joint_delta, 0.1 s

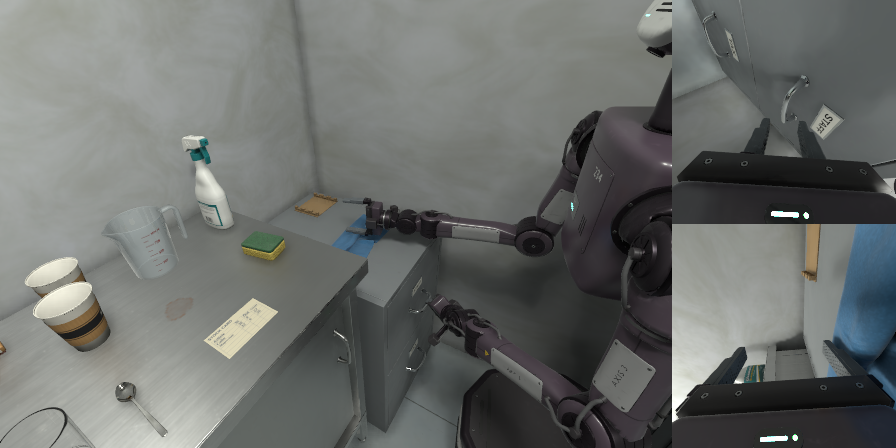R joints 11 1 5 79 -7 0 -90, 716 -252 800, 100 3 -1, -1 0 -100, 110. L joints 1 12 -53 80 -8 -16 -53, 389 -134 565, 44 -68 -58, 69 -15 71, 40. Torso joints 616. Base. Camera 329 652 1401, 37 -76 -54, -92 -38 -9

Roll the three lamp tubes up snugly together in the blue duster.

R510502499495500496501500 B500500500
